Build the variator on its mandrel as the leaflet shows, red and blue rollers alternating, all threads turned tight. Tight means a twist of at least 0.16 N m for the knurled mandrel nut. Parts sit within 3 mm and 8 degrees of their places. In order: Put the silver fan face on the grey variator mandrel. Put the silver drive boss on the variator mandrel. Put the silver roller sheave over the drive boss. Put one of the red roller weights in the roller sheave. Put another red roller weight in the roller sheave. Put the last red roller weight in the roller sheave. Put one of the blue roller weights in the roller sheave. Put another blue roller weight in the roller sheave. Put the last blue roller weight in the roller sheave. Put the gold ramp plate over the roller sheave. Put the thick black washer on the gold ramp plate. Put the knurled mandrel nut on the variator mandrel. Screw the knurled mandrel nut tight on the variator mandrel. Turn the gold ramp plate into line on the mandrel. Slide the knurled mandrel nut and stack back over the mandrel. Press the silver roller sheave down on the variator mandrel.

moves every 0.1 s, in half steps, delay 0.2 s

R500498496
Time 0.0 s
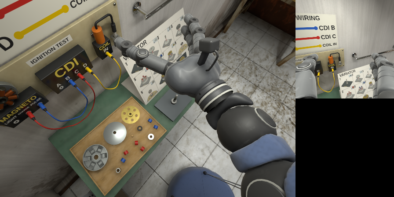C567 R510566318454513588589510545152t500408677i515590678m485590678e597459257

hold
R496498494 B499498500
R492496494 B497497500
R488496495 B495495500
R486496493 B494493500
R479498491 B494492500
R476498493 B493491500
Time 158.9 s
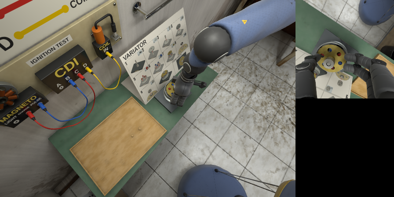C567 R543665323499600500465500406067t500417678i515507659m485506659e640553362

R500502496498590500500t500505501i500498499e504484498
R500498496498590502500i500499500e504488498
R500496496498592500500t500503501i500499500
R502496498498592500500t500491497i500501502m500502502e504512504
R500498498500576500500t500493497e502488498
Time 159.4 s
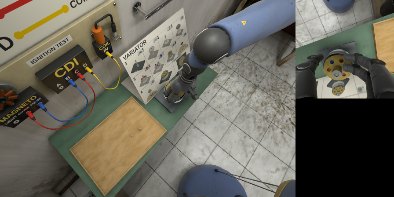C567 R543665323500600500406500466058t500424680i515505658m485504658e639552361

R500496496500552500500e499462490
R500496496500526500500t500498499i500501501
R502496498500510500500e502490498
hold
Rt500497501i500499500
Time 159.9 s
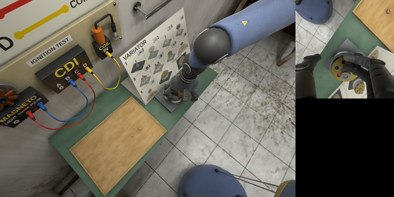C567 R543665323500600500401500517066t500417677i515506660m485506660e639547360

Rt500504502i500497498m500497498
Rt500496500i500507501m500508501
R500496496500504500500t500505499i500521501m500521501e502498500
R500496496500510500500t500505498i500521501m500521501e500490496
R500496498502510500500e498484494
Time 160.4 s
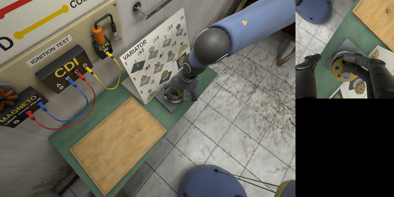C567 R543666323500600500402500517070t500416678i515508660m485508659e639547360

R500496498502504500500t500504500e498482494
R500498496500496500500t500503500e498488496
R500498498500488500500t500504500e502496500
R500496498500474500500t500505500
R500496498500454500500t500507500
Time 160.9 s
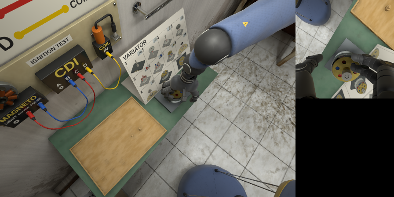C567 R543666323500600500402500520080t500424677i515527660m485527660e638542358

R500498498500432500500t500507500e504508504
R500498498500416500500t500506500
R500498498500406500500t500504500
R500496498502404500500e498488496
R502498498502404500500e496482492
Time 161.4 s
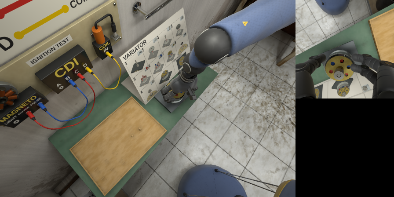C567 R543665323500600499407499463071t500433677i515527660m485527660e639542358

R500498496500404500500t500492501i500499500m500499500
R496498498500404502500t500498502i500497499m500497499e498486494
R494498498500402502500t500504502i500496499
R496498494500402500500t500510502m500497499e496484492
R498498492500402500500t500513502i500498499m500498499
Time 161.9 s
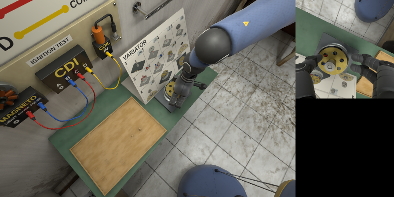C567 R544665324500600500470500404082t500421676i515525660m485525660e638537356

R500498492500404500500t500514502i500498499m500498499e496484492
R502498492498402500500t500514502m500498499e498482492
R500498492498404500500t500513502i500498499e496484492
R502500496500404500500t500510501i500498499m500498499e496486492
R500500498500404500500t500507501
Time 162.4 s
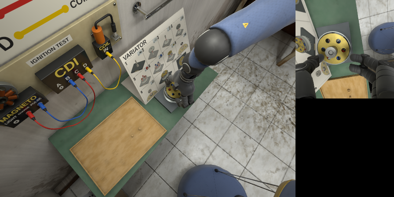C567 R543665323500600500557500418071t500429678i515522659m485522658e636531353

R500498498500402498500e491484490
R500496498500404498500
R500496496500404500500t500501500e491480486
R500498496500406500500t500501500m500499500
R502496498500408500500t500501500
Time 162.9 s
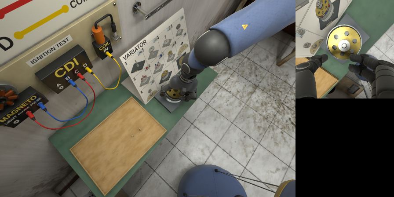C567 R543666323501600500600499494061t500438679i515521658m485521657e634526350

R500496498500426500500e502508506
R500498498500450500500e509536522
R500498498500472500500
R498498500e505518510
hold
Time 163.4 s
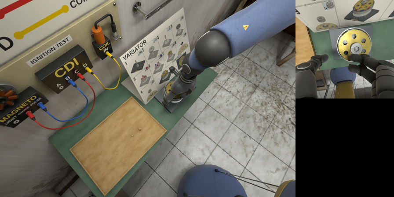C567 R543665323501600500583499555060t500439679i515522658m485520657e634525350

hold
hold
R496498500500500500500i500497499e502514508
R496498500500502500500t500497500i500499500m500501501e505524514
R496498502500506500500t500499500i500498499m500500501e505528516
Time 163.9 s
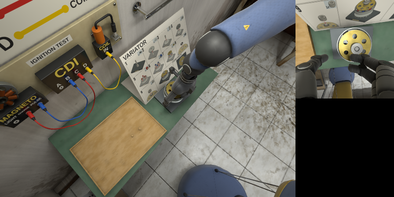C567 R544665322501600500581499559060t500439679i515522658m485520657e634527350

R496498500500514500500t500501500i500498500m500499500e507528516
R498498500500532500500
R498498500500552500500i500498500
R500496498500574500500
R500496496498588500500e505524512
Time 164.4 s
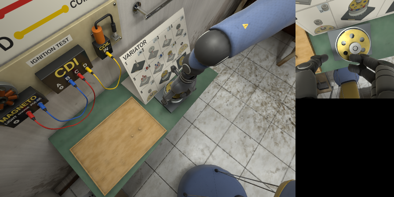C567 R543665323500600500590500543058t500439679i515520657m485520658e636532354

R502498498498594500500
R500498498500598500500t500479498i500499502m500499502e505522510
R500498498500596500500t500480498i500498502m500498502
R500496496500594500500m500497502
R500498498500590500500t500494499i500496501m500496501e502514506
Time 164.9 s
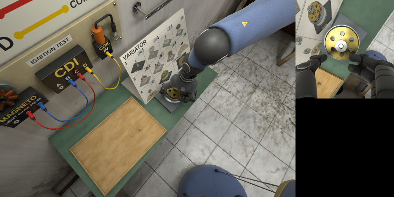C567 R543666323500600500592500461068t500429678i515519659m485519659e637538356

R500498498500592500500t500497500i500496501m500495501e500500500
R500496498500594500500t500498500i500496501m500495500
R502496496500596500500t500495500i500495500m500495500e504518508
R502500498498598500500i500495500m500494500
R502500498498598500500i500494500m500495500e505524510
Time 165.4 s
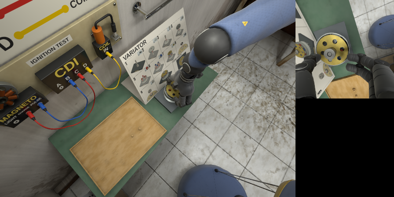C567 R543665323500600500529500404074t500417677i515514660m485513660e638540357

R502498498498596500500t500499500i500498499m500499499
R502498496498598500500t500507502i500498498m500498498e502520506
R502500496498598500500t500513503i500496497m500496497
R500498496498596500500t500517504i500495497m500494497
R500498498500596500500t500508502i500497499m500497499e500520506
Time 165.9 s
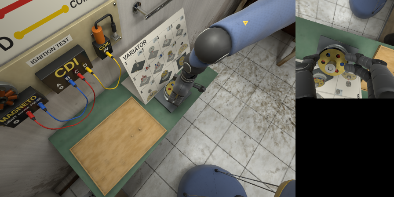C567 R543665323499600500442500419071t500415677i515509659m485508659e639545359

R500496498500598500500t500501501i500499500
R500496496500598500500t500499500e502518506
R502498496498582500500t500491497i500501503m500502503e500496498
R500498496500558500500e495464488
R500496496500534500500t500493497i500501502m500502502e495466488
